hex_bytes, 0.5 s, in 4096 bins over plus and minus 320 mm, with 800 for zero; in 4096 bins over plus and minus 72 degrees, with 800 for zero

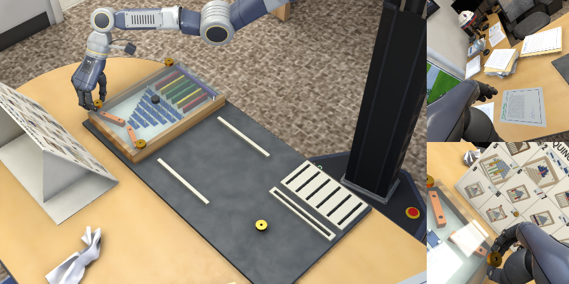R -374 1118 1123, 0 100 0, -54 0 -84, 22, tips 15 28 125, 24 66 125, 7 64 125, -10 40 66, -21 39 59. L 496 776 639, 0 100 0, 58 0 82, 96, tips 15 12 123, 21 -106 124, 4 -106 125, -13 -107 122, -28 -104 102. Base. Camera 1189, -3 76 65, 100 4 0

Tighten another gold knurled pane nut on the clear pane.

80780C8028028009D2F228068287F98037E47FE7FF7EB7FE8008007E48028047E4800800800800800800000800800800800800800800800800800800800800800800800800800
